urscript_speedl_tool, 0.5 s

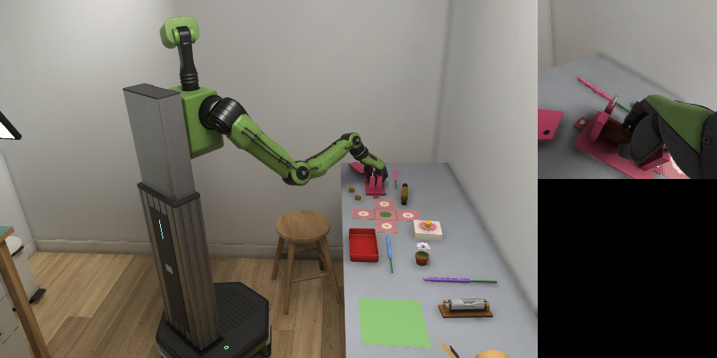R 397 834 1667, 2 99 12, 99 0 -14, 22, tips 15 30 124, 24 68 125, 6 66 126, -10 40 66. Base. Camera 872, -3 43 90, 100 6 0

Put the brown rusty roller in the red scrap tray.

speedl(in_tool([0.007, 0.001, -0.067, 0.00, 0.00, 0.06]), a=5)
rq_move(243)
set_thumb([0.004, 0.044, -0.021])
set_index([-0.002, -0.023, -0.008])
set_middle([-0.001, -0.022, -0.011])
set_ring([0.000, 0.000, -0.009])
set_base([0.000, 0.000, 0.000])
